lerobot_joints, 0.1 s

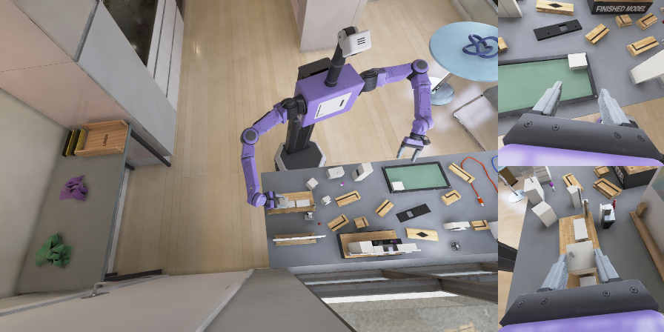R joints 104 77 52 70 128 86 -128, 506 -459 108, 19 72 -67, 96 -27 -1, 49. L joints 116 88 52 116 82 44 -22, 527 325 140, 55 -38 -75, -58 -82 0, 69. Torso joints 795. Base. Camera 741 -630 1347, -39 5 -92, 33 94 -9
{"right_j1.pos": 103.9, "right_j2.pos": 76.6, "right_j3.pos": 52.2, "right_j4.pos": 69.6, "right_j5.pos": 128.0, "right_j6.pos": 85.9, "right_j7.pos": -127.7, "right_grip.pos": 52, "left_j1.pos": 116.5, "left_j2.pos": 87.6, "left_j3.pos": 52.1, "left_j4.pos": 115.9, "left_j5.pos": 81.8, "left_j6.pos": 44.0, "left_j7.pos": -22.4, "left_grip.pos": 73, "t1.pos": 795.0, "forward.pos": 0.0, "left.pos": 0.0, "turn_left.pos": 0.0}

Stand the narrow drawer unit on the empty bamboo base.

{"right_j1.pos": 102.8, "right_j2.pos": 76.1, "right_j3.pos": 52.1, "right_j4.pos": 69.0, "right_j5.pos": 129.3, "right_j6.pos": 85.3, "right_j7.pos": -128.6, "right_grip.pos": 42, "left_j1.pos": 116.4, "left_j2.pos": 87.6, "left_j3.pos": 52.1, "left_j4.pos": 115.9, "left_j5.pos": 81.9, "left_j6.pos": 44.0, "left_j7.pos": -22.5, "left_grip.pos": 73, "t1.pos": 795.1, "forward.pos": 0.0, "left.pos": 0.0, "turn_left.pos": 0.0}
